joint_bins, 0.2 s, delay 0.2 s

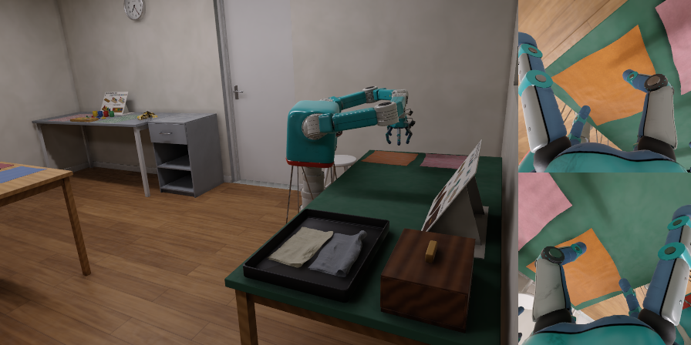R joints 99 34 -71 93 -81 93 84, 451 -43 133, 1 0 -100, -100 8 -1, 70, tips 0 -42 123, 96 0 108, 0 42 123, -96 0 109. L joints 92 55 -70 101 -81 93 60, 473 183 126, -1 0 -100, 99 -10 -1, 70, tips 0 42 124, 96 0 108, 0 -42 123, -96 0 108. Torso joints 320. Base. Camera 237 -2132 635, -24 93 -29, 97 23 -8

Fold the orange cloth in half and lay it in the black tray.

125 114 120 134 119 118 169 142 128 128 128 128 128 128 128 128 128 128 128 128 117 133 125 134 119 120 108 142 128 128 128 128 128 128 128 128 128 128 128 128 128 127 128 128
